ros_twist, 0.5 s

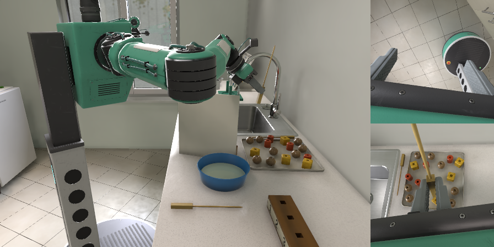R 487 -472 1191, 66 -30 -69, -40 -91 0, 11. L 442 514 1217, 0 0 -100, 0 -100 0, 110. Base. Camera -229 -1082 1409, 51 78 -36, 84 -55 -1

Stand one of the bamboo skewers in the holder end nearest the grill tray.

right_twist: {linear: {x: -0.120, y: -0.232, z: -0.056}, angular: {x: -0.11, y: -0.22, z: -0.25}}
right_gripper: {position: 0.008}
left_twist: {linear: {x: 0.000, y: 0.000, z: 0.000}, angular: {x: 0.00, y: 0.00, z: 0.00}}
left_gripper: {position: 0.110}
cmd_vel: {linear: {x: 0.000, y: 0.000}, angular: {z: 0.000}}
